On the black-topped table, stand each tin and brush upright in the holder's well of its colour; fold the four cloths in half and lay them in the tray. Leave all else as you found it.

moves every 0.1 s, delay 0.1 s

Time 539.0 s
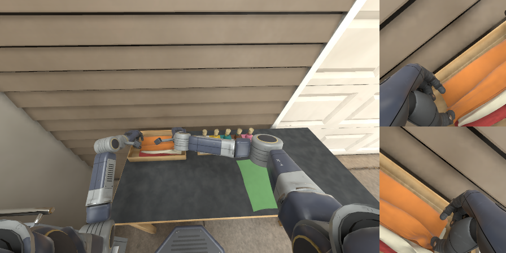C545 R482648363488598517485481597020t515522624i516571625m506543574r490540566l479539560e568592309 L432648359510598518494519402020t515478624i515429625m507457574r490460566l478461560e431631252

R501485494 L501484495
R501488495 L501488496
R500493496 L501493497
hold
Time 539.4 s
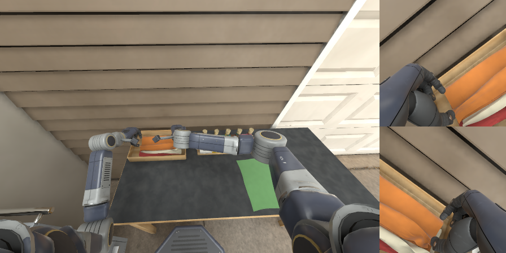C545 R482641361488598517485481597020t515522624i516571625m506543574r490540566l479539560e570588311 L432641357510598518494519402020t515478624i515429625m507457574r490460566l478461560e430631253

hold
R501500499
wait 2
R505499493t500498500i499502500 L505498493t500502500i500498500
R510498486499500500500 L510498487499500500500
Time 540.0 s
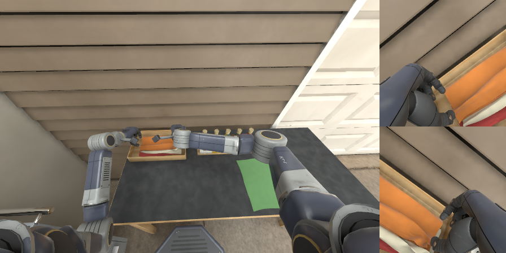C545 R482641361488598517485481597020t515522624i516571625m506543574r490540566l479539560e570588311 L432641357510598518494519402020t515478624i515429625m507457574r490460566l478461560e430631254

R514497479498500499500t500498500 L515497480498500500500i500498500
R518497474498500499500i500501500e517500495 L519496475498500500500
R523497471498500500500e523501492 L523497471498500500500
R528498469497500500500e528501489 L528498470497500500500
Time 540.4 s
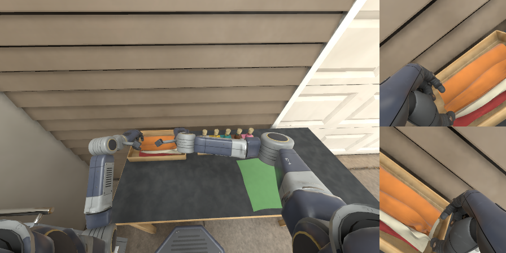C545 R487640352489598515485483597023t515520624i515573625m506543574r490540566l479539560e576589309 L438640349510598516494517402023t515480624i515426625m507457574r490460566l478461560e435633249

R534501472496500499500e532501486 L534501473496500500500
R538504476496500499500e535501482 L539503477496500501500
R540506481497500499500e538500478 L541505480497500501500
R541507484497500499500e538497475 L542506483498500500500
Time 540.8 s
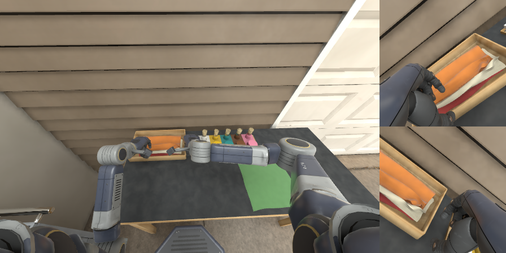C545 R502640341490599511485488598024t515520624i515574625m506543574r490540566l479539560e590590303 L452640338510599511494512401023t515480624i515426625m507457574r490460566l478461560e443635242

R542507484497500499500e538495472 L542507484498501500500
R542507484497500500500e537491470 L542507484497501500500
R542507484497500500500e535488468 L541507484497500500500
R542507485497500499500 L541507484498500500500
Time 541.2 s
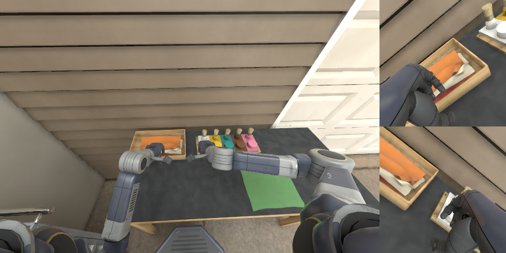C545 R520643334490599507485492599024t515520624i515574625m506543574r490540566l479539560e607588290 L470643331509599508494508401023t515480624i515426625m507457574r490460566l478461560e447636237

R541507485497500499500 L542507483498500500500
R541507484497500499500e527482463 L542507483497500500500
R541507484497500499500e524479463 L541507484497500500500
R541507485497500499500e521475464 L540507485498500500500
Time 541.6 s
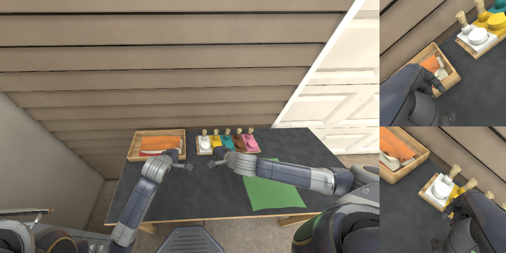C545 R538647327491600503485496599024t515520624i515574625m506543574r490540566l479539560e620582274 L489646324509600504494505400023t515480624i515426625m507457574r490460566l478461560e446636238

R539507485e517475465 L539507485498500500500
R536506486498500500500e513475468 L537506485498500500500
R531505487497500500500 L531505487498500499500
R526504490 L525504490498500499500
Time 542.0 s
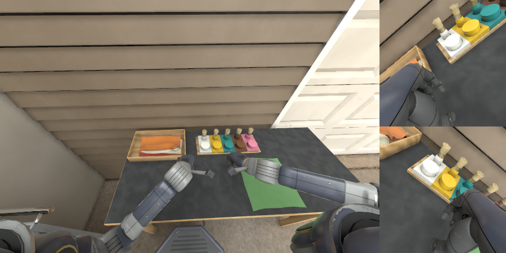C545 R557650321491600499485500599024t515520624i515574625m506543574r490540566l479539560e629569256 L508650317508600501494501400023t515480624i515426625m507457574r490460566l478461560e444634251

R519503492499500499500 L519503492
R513502494499500499500 L513501494e501497516
R507501497 L506500496e500498511
L501500499499500500500e500499504
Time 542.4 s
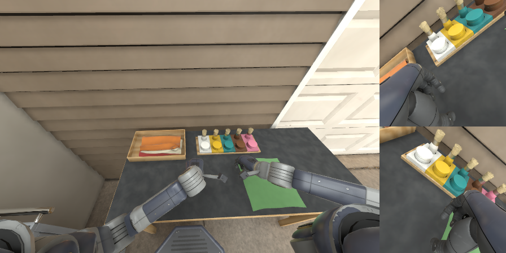C545 R565652318492600497485502599024t515520624i515574625m506543574r490540566l479539560e630565251 L515651314509600499494500400023t515480624i515426625m507457574r490460566l478461560e444633257

Le501499501
hold
hold
hold
R498499499 L498500499
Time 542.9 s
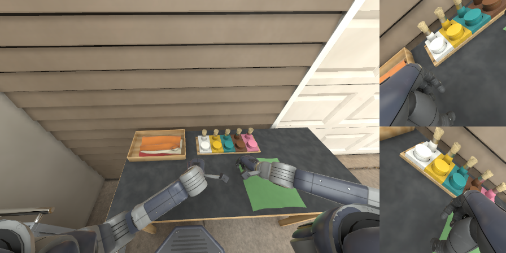C545 R565652318492600497485502599024t515520624i515574625m506543574r490540566l479539560e630564251 L516651314509600498494499400023t515480624i515426625m507457574r490460566l478461560e445633258

R497500499
L498500499
hold
hold
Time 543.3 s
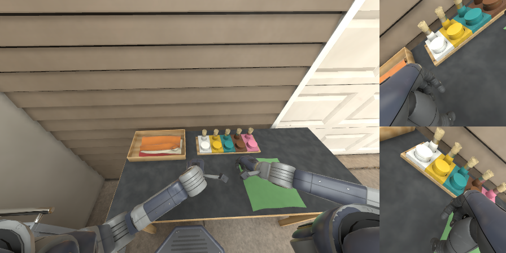C545 R565652318492600497485502599024t515520624i515574625m506543574r490540566l479539560e630565251 L515652314509600498494499400023t515480624i515426625m507457574r490460566l478461560e445633257

hold
B499497500
B496490500
B491479500
R502499498 B486467500
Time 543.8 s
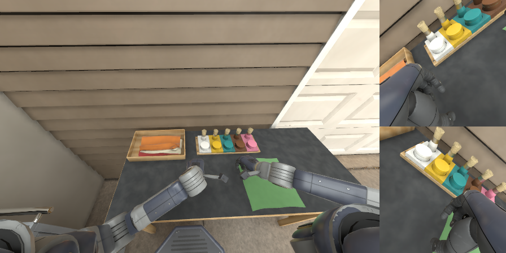C545 R565652317492600497485502599024t515520624i515574625m506543574r490540566l479539560e631565251 L516652314509600498494499400023t515480624i515426625m507457574r490460566l478461560e446633256

B482457500
B479450501
B476445501
B475443500
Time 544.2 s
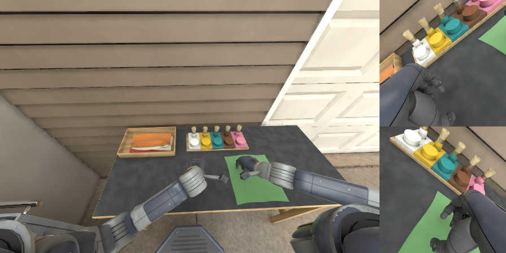C545 R565652317492600497485502599024t515520624i515574625m506543574r490540566l479539560e630565251 L516652314509600498494499400023t515480624i515426625m507457574r490460566l478461560e445633257

B476443500
B477444501
B478448501
B480454500
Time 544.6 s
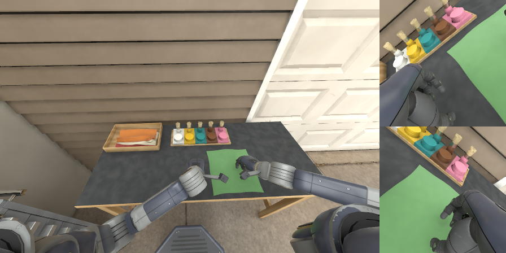C545 R565652318492600497485502599024t515520624i515574625m506543574r490540566l479539560e630565252 L515652314509600498494499400023t515480624i515426625m507457574r490460566l478461560e444633257

B484463500
B489473500
B493484500
hold
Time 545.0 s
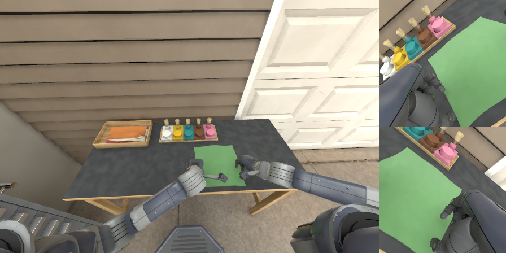C545 R564652318491600497485502599024t515520624i515574625m506543574r490540566l479539560e628565253 L514652314508600499494499400023t515480624i515426625m507457574r490460566l478461560e443633257

hold
hold
hold
hold
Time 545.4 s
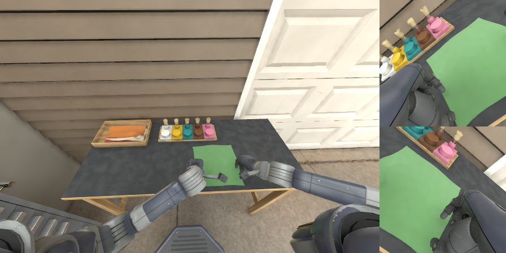C545 R565652318492600497485502599024t515520624i515574625m506543574r490540566l479539560e631565251 L516652314509600498494499400023t515480624i515426625m507457574r490460566l478461560e445633257

hold
hold
hold
R499504498 L499505499
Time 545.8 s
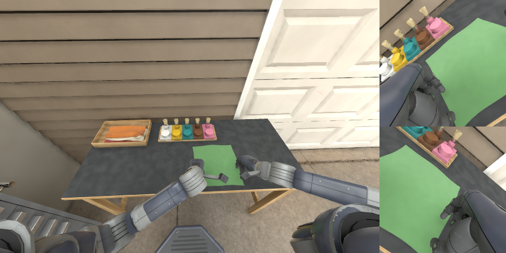C545 R565652318492600497485502599024t515520624i515574625m506543574r490540566l479539560e630565251 L515652314509600498494499400023t515480624i515426625m507457574r490460566l478461560e444633257

R500510497 L500510498
R501513496 L501513497
R500515495 L501515497
R500515496 L500516497
